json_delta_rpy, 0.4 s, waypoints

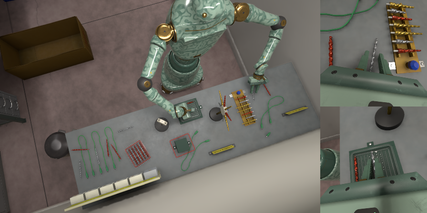R 514 -163 35, 1 67 -75, 100 -1 0, 8. L 530 339 24, 65 -16 -74, -24 -97 0, 28. Base. Camera 674 -477 1463, -18 7 -98, 32 95 1

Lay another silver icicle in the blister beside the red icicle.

{"right": {"position": {"x": -0.5, "y": 0.0, "z": -6.0}, "rotation": {"roll": 0.0, "pitch": -0.1, "yaw": 0.0}, "grip": 0.05}, "left": {"position": {"x": 0.7, "y": -0.4, "z": -13.7}, "rotation": {"roll": 0.0, "pitch": -0.1, "yaw": 0.0}}}
